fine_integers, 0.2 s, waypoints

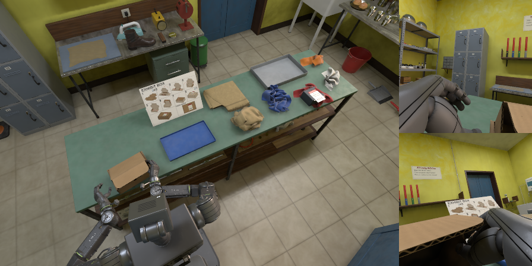R 540 -48 938, 89 27 -36, 43 -76 49, 0, tips 16 39 102, 18 54 106, 3 46 104, -11 45 102, -23 46 92. L 507 215 962, 76 -40 -51, -63 -64 -45, 37, tips 13 -14 104, 18 -64 105, 3 -64 105, -10 -65 102, -23 -66 91. Base. Camera -109 -87 2177, 47 -24 -85, -48 -88 -1
53950,-4790,93844,22591,10166,16859,0,1580,3930,10229,1814,5411,10601,314,4553,10413,-1089,4488,10174,-2326,4621,9191,50696,21451,96230,-23506,13252,-15413,3729,1261,-1442,10411,1796,-6426,10517,329,-6436,10508,-1007,-6472,10203,-2285,-6620,9135,0,0,0

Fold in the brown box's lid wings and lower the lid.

54008,-4790,93738,22649,10345,16829,0,1318,5180,9606,1705,3696,10001,314,4453,10413,-1088,4492,10173,-2317,4573,9190,51546,22405,98677,-24758,16525,-12371,4460,1261,-1042,10411,1794,-6751,10496,330,-6780,10506,-1006,-6823,10205,-2288,-6859,9133,1,0,-4
